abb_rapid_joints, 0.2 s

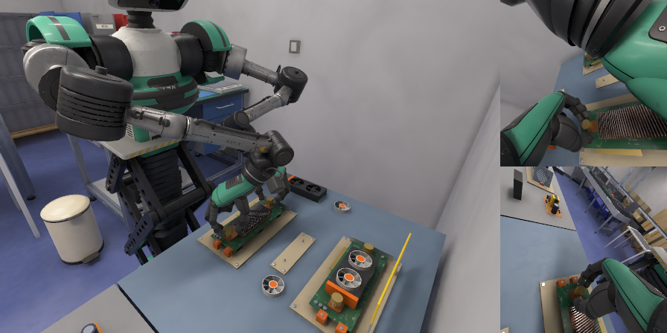R joints 90 13 -110 79 104 -104 -161, 407 -76 53, 0 1 -100, -69 -72 0, 27, tips 14 26 124, 23 67 125, 6 68 125, -10 40 66, -21 39 60. L joints 71 39 -95 123 30 -96 110, 403 84 54, 0 -1 -100, -92 -39 0, 25, tips 15 -27 125, 24 -67 125, 6 -67 125, -10 -40 66, -21 -39 59. Torso joints 317. Base. Camera 753 -405 471, -57 67 -47, 76 66 1
T_ROB_R: MoveAbsJ [90.4,12.8,-110.2,78.5,103.7,-104.0,-161.3], vmax, fine, tool0;
T_ROB_R: g_MoveTo 26.5;
T_ROB_R: Set_thumb [14.4,26.1,124.2];
T_ROB_R: Set_index [23.5,67.5,125.3];
T_ROB_R: Set_middle [5.9,67.8,125.0];
T_ROB_R: Set_ring [-9.8,40.1,66.0];
T_ROB_R: Set_little [-21.0,38.7,59.8];
T_ROB_L: MoveAbsJ [71.4,38.8,-95.1,123.4,30.4,-96.4,109.7], vmax, fine, tool0;
T_ROB_L: g_MoveTo 25.3;
T_ROB_L: Set_thumb [15.1,-26.8,124.7];
T_ROB_L: Set_index [23.6,-67.2,125.5];
T_ROB_L: Set_middle [6.3,-67.0,125.4];
T_ROB_L: Set_ring [-9.8,-40.4,66.1];
T_ROB_L: Set_little [-21.0,-39.4,59.4];
Set_torso [317.1];
Set_base [0.0,0.0,0.0];

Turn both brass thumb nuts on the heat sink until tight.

T_ROB_R: MoveAbsJ [90.5,12.4,-110.4,78.6,103.3,-104.2,-161.7], vmax, fine, tool0;
T_ROB_R: g_MoveTo 26.4;
T_ROB_R: Set_thumb [14.5,26.0,124.2];
T_ROB_R: Set_index [23.4,67.1,125.3];
T_ROB_R: Set_middle [6.2,68.0,124.9];
T_ROB_R: Set_ring [-9.8,40.0,65.9];
T_ROB_R: Set_little [-20.9,39.1,59.4];
T_ROB_L: MoveAbsJ [71.4,38.1,-95.1,122.9,30.8,-97.9,110.4], vmax, fine, tool0;
T_ROB_L: g_MoveTo 25.0;
T_ROB_L: Set_thumb [15.3,-26.8,124.7];
T_ROB_L: Set_index [23.5,-66.5,125.5];
T_ROB_L: Set_middle [6.2,-66.7,125.3];
T_ROB_L: Set_ring [-9.8,-40.4,66.2];
T_ROB_L: Set_little [-20.7,-39.4,59.4];
Set_base [-0.1,-0.1,0.0];
